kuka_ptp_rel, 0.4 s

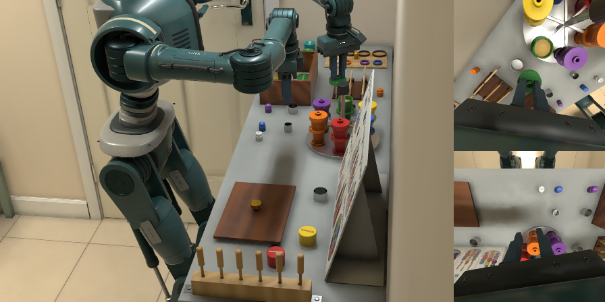R joints 91 15 -91 105 -89 89 76, 378 10 164, 0 1 -100, -23 97 1, 29. L joints 89 42 -93 93 -90 87 -5, 495 199 138, -1 0 -100, -83 -55 1, 15. Torso joints 457. Base. Camera 643 -1635 1009, -22 83 -52, 97 21 -8

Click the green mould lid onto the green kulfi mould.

L: PTP_REL {A1 -1.61, A2 -8.98, A3 -0.04, A4 -7.28, A5 -0.92, A6 -0.99, A7 1.78}
L: GRIP(0.0)
